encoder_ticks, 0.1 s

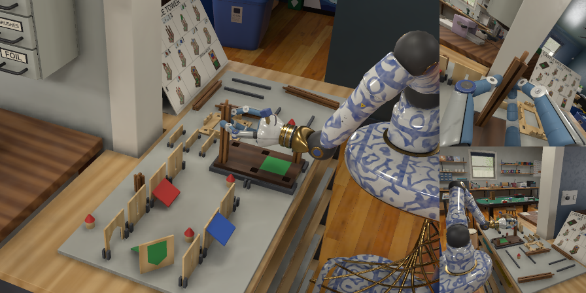R joints -88 47 -37 128 -114 62 -89, 509 274 164, 100 -5 -1, -5 -100 0, 10, tips 0 -27 145, 5 2 147, -5 2 147. Torso joints 528. Base. Camera 37 1525 991, 30 -77 -57, -92 -40 4
1051,2586,1633,3505,748,2750,1039,10,0,-27,145,5,2,147,-5,2,147,528,0,0,2048

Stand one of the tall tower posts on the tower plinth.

1055,2600,1639,3501,750,2753,1049,25,0,-8,137,-23,-13,124,23,-13,124,528,0,0,2048
